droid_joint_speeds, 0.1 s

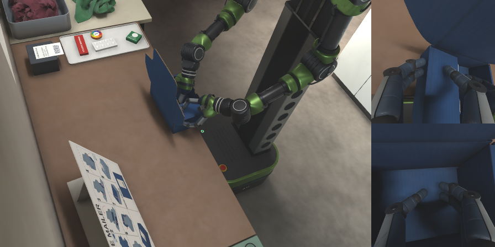R joints -26 -5 83 28 -48 89, 475 -33 23, 45 -12 -89, 4 -99 15, 21, tips 0 -19 145, 12 19 147, -12 19 146. L joints 4 -17 90 80 -57 42, 476 116 79, 67 -26 -70, 5 -92 38, 37, tips 0 30 146, 12 -23 147, -12 -25 147. Torso joints 772. Base. Camera 967 818 1223, -34 -48 -81, -90 41 14

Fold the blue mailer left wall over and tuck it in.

[0.00, 0.00, 0.00, 0.00, 0.00, 0.00, 0.62, 0.000, 0.000, 0.000, 0.000, 0.000, 0.000, 0.000, 0.000, 0.000, -0.34, -0.01, -0.12, -0.32, 0.60, -0.17, 0.77, 0.000, 0.012, 0.001, 0.000, 0.019, 0.000, 0.000, -0.024, 0.001, 0.000, 0.000, 0.000, 0.00]
